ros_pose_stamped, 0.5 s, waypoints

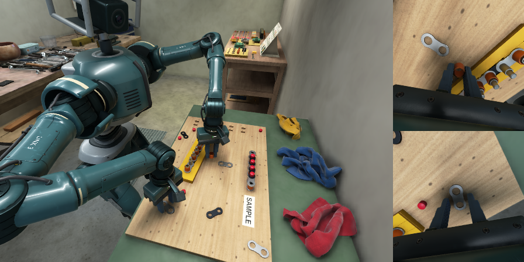R 315 -272 887, -1 0 -100, -43 -90 0, 35. L 412 -30 904, 0 0 -100, -92 -40 0, 20. Base. Camera 492 -609 1444, -19 78 -59, 97 24 1
right_pose: {position: {x: 0.3149, y: -0.2721, z: 0.8871}, orientation: {x: -0.975, y: 0.220, z: 0.005, w: 0.000}}
right_gripper: {position: 0.0346}
left_pose: {position: {x: 0.4118, y: -0.0297, z: 0.9040}, orientation: {x: -0.838, y: 0.546, z: 0.000, w: 0.000}}
left_gripper: {position: 0.0198}
base: {forward: 0.0000, left: 0.0000, turn_left: 0.000}

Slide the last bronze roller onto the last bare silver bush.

right_pose: {position: {x: 0.3148, y: -0.2722, z: 0.8874}, orientation: {x: -0.975, y: 0.220, z: 0.004, w: 0.001}}
left_pose: {position: {x: 0.3577, y: -0.0689, z: 0.9536}, orientation: {x: -0.838, y: 0.546, z: 0.001, w: 0.000}}
left_gripper: {position: 0.0005}
base: {forward: -0.0002, left: 0.0000, turn_left: 0.000}
